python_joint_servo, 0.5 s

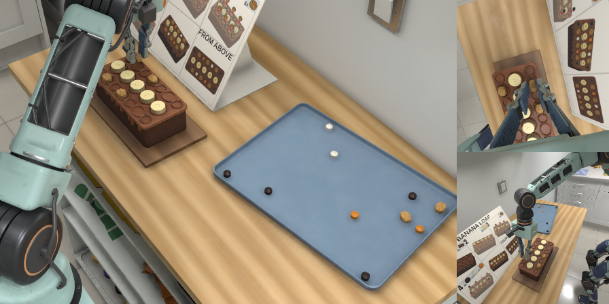R joints -28 52 26 67 -16 58 -39, 490 470 126, 0 17 -98, 100 1 0, 19. Torso joints 402. Base. Camera -61 -625 1066, 41 56 -72, 81 -59 0
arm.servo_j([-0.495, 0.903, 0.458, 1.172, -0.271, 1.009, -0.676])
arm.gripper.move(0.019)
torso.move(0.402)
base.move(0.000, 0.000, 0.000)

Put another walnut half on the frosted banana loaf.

arm.servo_j([-0.497, 0.923, 0.452, 1.186, -0.277, 0.976, -0.674])
arm.gripper.move(0.016)
